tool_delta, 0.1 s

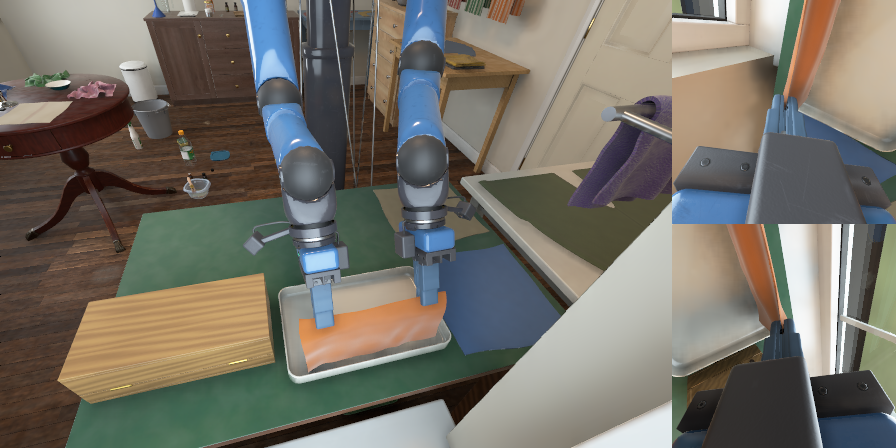R -6 431 259, 12 87 -48, 21 -50 -84, 2. L 165 430 303, 13 87 -48, -22 50 84, 3. Base. Camera 569, 2 67 74, 100 -3 0

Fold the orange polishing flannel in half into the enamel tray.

R500490507500500500498 L500510507500500500504 B500500500
